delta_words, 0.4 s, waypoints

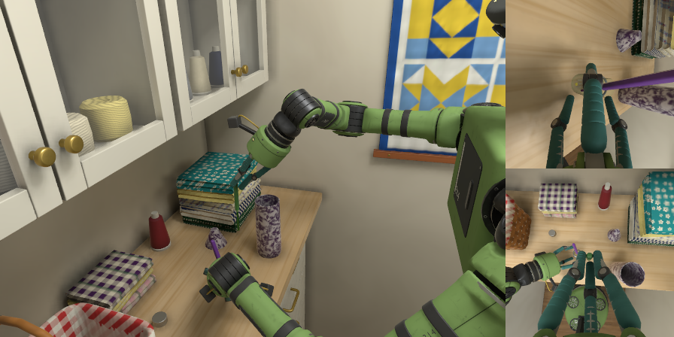R -53 363 736, -62 77 17, -14 -32 94, 14. L -104 599 675, -15 68 72, -15 -73 66, 62. Camera 645, -2 41 91, 100 6 0

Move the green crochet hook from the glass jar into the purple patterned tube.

R right 55 up 40 away 80 tipnear 1 tipright 2 close 8 L left 1 tipaway 0
